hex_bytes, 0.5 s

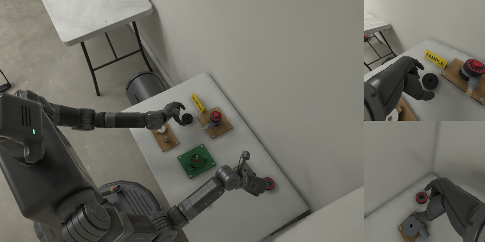R 301 1207 379, 31 82 49, 84 0 -53, 51, tips 15 2 124, 15 91 126, 6 44 75, -10 40 66, -22 39 60. L -16 1263 705, 57 82 0, 0 0 -100, 50, tips 15 -2 124, 15 -91 126, 6 -44 74, -10 -40 66, -21 -39 59. Base. Camera 1303, -2 88 47, 100 2 0

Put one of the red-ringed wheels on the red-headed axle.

80080080080080080078D8008008008008008008008008008008008008008008007EA7F58D58188167ED8BC7FF7C18007FF836800800800800800800800800800800800800800
